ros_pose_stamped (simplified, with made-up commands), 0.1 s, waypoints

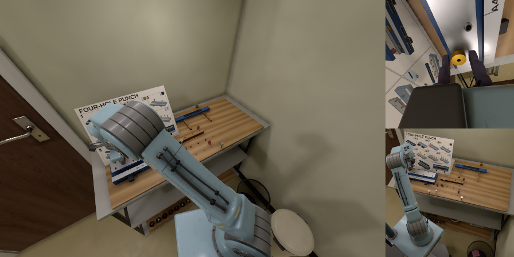R 453 424 83, 0 -1 -100, -98 -20 0, 33. Head -12 45. Camera 20 168 642, 69 -14 -71, -20 -98 0
pose: {position: {x: 0.4532, y: 0.4245, z: 0.0827}, orientation: {x: 0.773, y: -0.634, z: 0.001, w: 0.003}}
gripper: {position: 0.0328}
head: {pan: -0.204, tilt: 0.785}

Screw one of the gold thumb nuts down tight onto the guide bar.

pose: {position: {x: 0.4475, y: 0.4337, z: 0.0831}, orientation: {x: 0.943, y: -0.332, z: -0.002, w: 0.004}}
head: {pan: -0.188, tilt: 0.791}
